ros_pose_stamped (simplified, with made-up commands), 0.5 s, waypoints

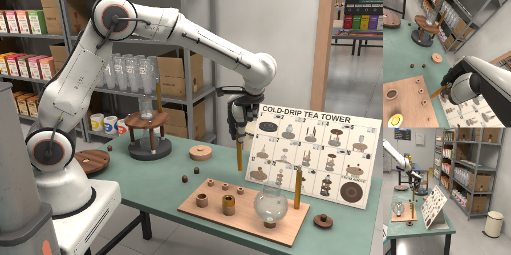R 448 -436 227, 1 -1 -100, 92 40 0, 6, tips 21 51 176, 34 80 178, 8 78 177, -14 61 80, -31 59 73. Camera -640 -561 731, 89 24 -39, 23 -97 -5
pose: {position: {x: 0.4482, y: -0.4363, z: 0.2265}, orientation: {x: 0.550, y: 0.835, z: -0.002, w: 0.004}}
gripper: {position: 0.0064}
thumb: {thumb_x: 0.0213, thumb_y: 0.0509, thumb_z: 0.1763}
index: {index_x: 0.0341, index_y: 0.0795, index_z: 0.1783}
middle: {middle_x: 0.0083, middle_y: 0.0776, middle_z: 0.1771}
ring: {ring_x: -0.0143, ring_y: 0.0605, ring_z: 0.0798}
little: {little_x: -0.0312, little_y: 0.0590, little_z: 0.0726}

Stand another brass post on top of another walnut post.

pose: {position: {x: 0.4947, y: -0.3221, z: 0.2584}, orientation: {x: 0.550, y: 0.835, z: 0.002, w: 0.005}}
gripper: {position: 0.0000}
thumb: {thumb_x: 0.0226, thumb_y: 0.0654, thumb_z: 0.1714}
index: {index_x: 0.0321, index_y: 0.0712, index_z: 0.1755}
middle: {middle_x: 0.0085, middle_y: 0.0726, middle_z: 0.1750}
ring: {ring_x: -0.0146, ring_y: 0.0608, ring_z: 0.0796}
little: {little_x: -0.0305, little_y: 0.0587, little_z: 0.0732}
